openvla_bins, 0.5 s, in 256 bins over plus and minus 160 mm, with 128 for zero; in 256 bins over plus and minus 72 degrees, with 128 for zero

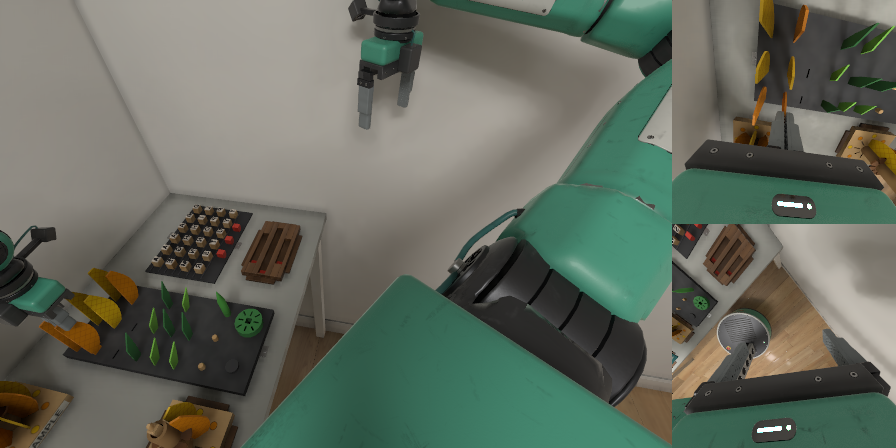R 91 -212 563, 0 70 71, 67 -52 52, 110. L -501 181 557, 0 70 71, 98 13 -13, 2. Base. Camera 654, 0 -70 -71

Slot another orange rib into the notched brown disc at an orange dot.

128 128 128 128 128 128 255 179 110 71 128 109 109 0 128 128 128
